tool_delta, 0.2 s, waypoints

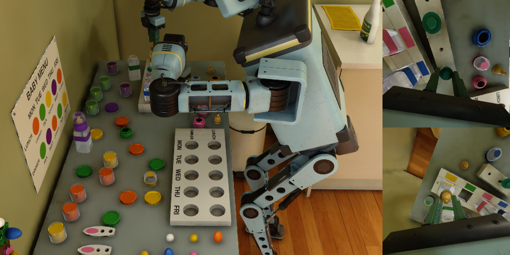R -159 893 1690, 0 100 1, 63 0 -78, 26. L -60 969 1416, 1 100 0, 84 -1 -55, 30. Base. Camera 1050, 0 63 78, 100 0 0

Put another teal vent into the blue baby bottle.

R504503473500500501500 L499498463499499498490 B500500500
